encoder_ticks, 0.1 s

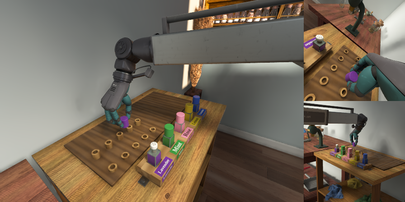R joints -5 84 281 26 -80 -82, 796 144 89, -2 -18 -98, 10 98 -19, 23, tips 15 26 122, 24 64 123, 6 63 123, -8 29 65, -17 31 57. Torso joints 684. Camera 498 428 367, 47 -75 -46, -85 -52 -2
1988,3006,281,2347,1139,1110,23,15,26,122,24,64,123,6,63,123,-8,29,65,-17,31,57,684

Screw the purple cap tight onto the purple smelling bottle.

1973,3015,278,2345,1035,931,9,17,39,118,23,56,121,6,58,121,-8,29,64,-16,31,57,684
